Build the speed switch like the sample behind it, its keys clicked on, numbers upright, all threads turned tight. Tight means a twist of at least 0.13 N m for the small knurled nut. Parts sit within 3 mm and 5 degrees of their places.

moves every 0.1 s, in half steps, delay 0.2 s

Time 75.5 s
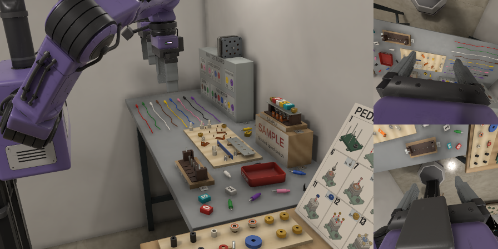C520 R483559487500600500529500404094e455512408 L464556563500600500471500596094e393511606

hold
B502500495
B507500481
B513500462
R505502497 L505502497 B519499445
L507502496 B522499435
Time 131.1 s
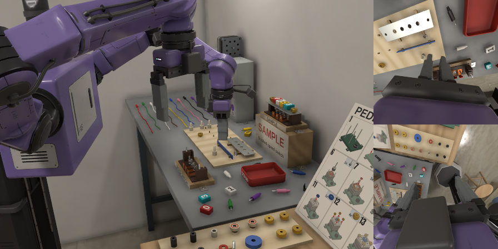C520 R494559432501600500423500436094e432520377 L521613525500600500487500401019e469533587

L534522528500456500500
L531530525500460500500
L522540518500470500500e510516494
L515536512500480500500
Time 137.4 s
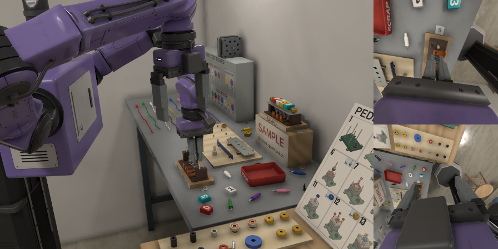C520 R494559432501600500423500436094e432520377 L498619500500600500404500471010e474532574

L502516499
L500522500
L500530500
L499534502
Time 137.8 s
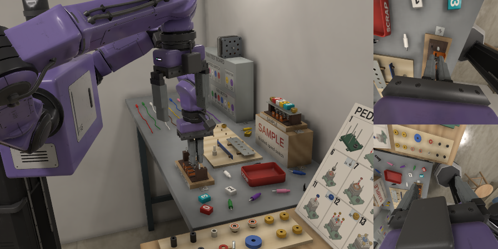C520 R494559432501600500423500436094e432520377 L498620499500600500404500471010e475533573

L500532500
L500522500
hold
hold
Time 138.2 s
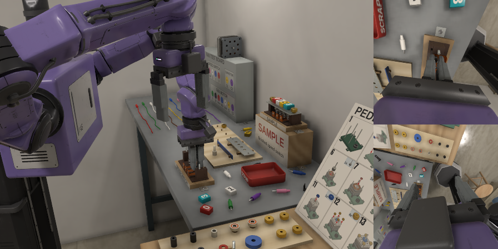C520 R494559432501600500423500436094e432520377 L498626499499600500404500471010e476536572

hold
L500500500500500500510
L500500500500500500509
hold
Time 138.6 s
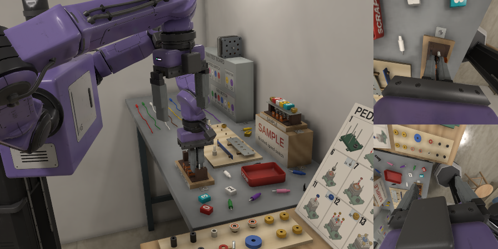C520 R493559432501600500423500436094e432520377 L498627499500600500404500471010e476537572

L500500500
L500480500
L500444500
L512420518
L529422552
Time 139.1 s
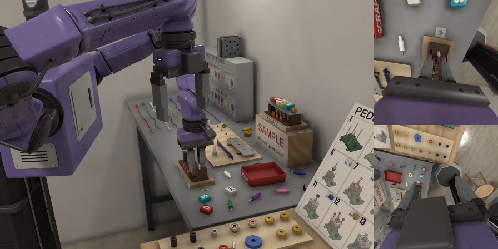C520 R494559432501600500423500436094e432520377 L498627499500600500404500471019e476536572

L549444586500500500500
L564470607
L570488615
L572500617
